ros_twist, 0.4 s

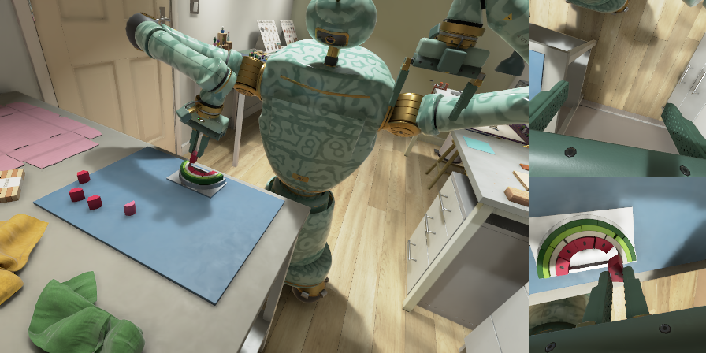R 410 -270 845, 1 -23 -97, 5 -97 23, 14. L 344 226 1077, 0 0 -100, 0 100 0, 110. Base. Camera 977 78 1218, -81 -21 -55, -34 93 15

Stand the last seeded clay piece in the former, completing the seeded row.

right_twist: {linear: {x: 0.007, y: -0.003, z: -0.032}, angular: {x: 0.01, y: -0.03, z: 0.17}}
right_gripper: {position: 0.011}
left_twist: {linear: {x: 0.000, y: 0.000, z: 0.000}, angular: {x: 0.00, y: 0.00, z: 0.00}}
left_gripper: {position: 0.110}
cmd_vel: {linear: {x: 0.000, y: 0.000}, angular: {z: 0.000}}
